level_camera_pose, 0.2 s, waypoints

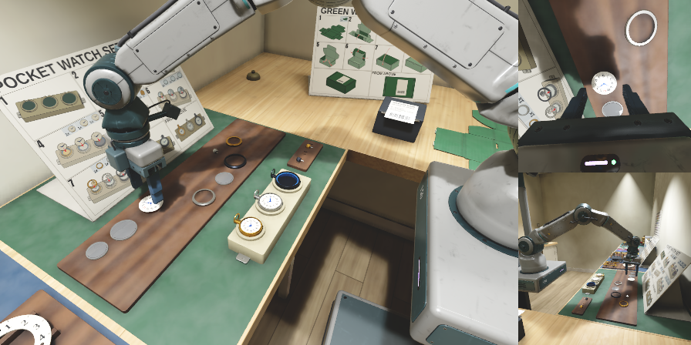R -220 410 437, 0 100 -1, 78 0 -63, 59. Base. Camera 468, 1 64 77, 100 -2 0
R445602359500600499578500437059 B500500500

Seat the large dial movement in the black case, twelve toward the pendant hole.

R445603359499600499578500437059
